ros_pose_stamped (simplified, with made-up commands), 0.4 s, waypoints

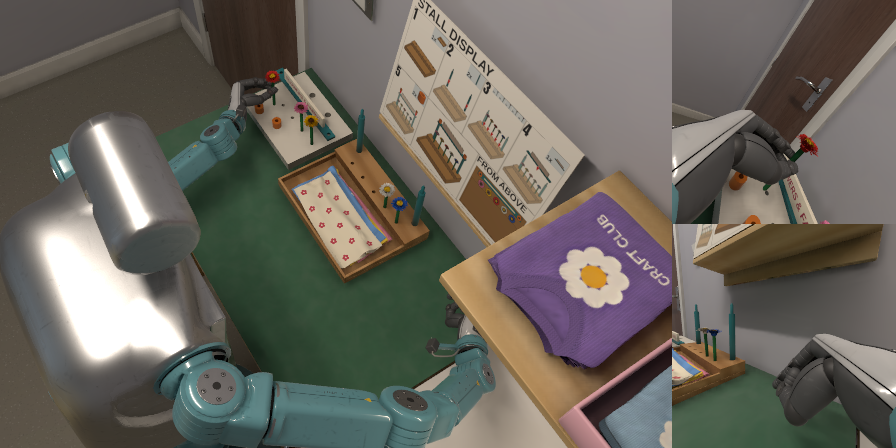R 610 -190 77, 8 74 -67, 90 24 37, 0, tips 21 44 80, 18 47 124, 6 44 75. L 547 497 133, 98 0 -20, 0 -100 0, 4, tips 15 -37 124, 21 -55 126, 4 -56 125. Base. Camera 64 -550 1399, 28 42 -86, 85 -53 2
right_pose: {position: {x: 0.6102, y: -0.1896, z: 0.0771}, orientation: {x: -0.500, y: -0.764, z: -0.362, w: 0.188}}
right_gripper: {position: 0.0000}
right_thumb: {thumb_x: 0.0211, thumb_y: 0.0438, thumb_z: 0.0804}
right_index: {index_x: 0.0177, index_y: 0.0474, index_z: 0.1244}
right_middle: {middle_x: 0.0057, middle_y: 0.0435, middle_z: 0.0749}
left_pose: {position: {x: 0.5467, y: 0.4966, z: 0.1332}, orientation: {x: 0.774, y: -0.002, z: 0.633, w: 0.001}}
left_gripper: {position: 0.0037}
left_thumb: {thumb_x: 0.0149, thumb_y: -0.0369, thumb_z: 0.1244}
left_index: {index_x: 0.0212, index_y: -0.0550, index_z: 0.1256}
left_middle: {middle_x: 0.0039, middle_y: -0.0563, middle_z: 0.1247}
base: {forward: 0.0000, left: 0.0000, turn_left: 0.000}

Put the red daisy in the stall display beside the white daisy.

right_pose: {position: {x: 0.6106, y: -0.1899, z: 0.0771}, orientation: {x: -0.500, y: -0.764, z: -0.362, w: 0.188}}
right_thumb: {thumb_x: 0.0211, thumb_y: 0.0439, thumb_z: 0.0805}
right_index: {index_x: 0.0177, index_y: 0.0474, index_z: 0.1247}
right_middle: {middle_x: 0.0057, middle_y: 0.0435, middle_z: 0.0748}
left_pose: {position: {x: 0.5460, y: 0.3450, z: 0.1370}, orientation: {x: 0.770, y: -0.061, z: 0.634, w: 0.043}}
left_gripper: {position: 0.0000}
left_thumb: {thumb_x: 0.0160, thumb_y: -0.0451, thumb_z: 0.1217}
left_index: {index_x: 0.0207, index_y: -0.0493, index_z: 0.1236}
left_middle: {middle_x: 0.0040, middle_y: -0.0554, middle_z: 0.1245}
base: {forward: -0.0001, left: 0.0000, turn_left: 0.000}
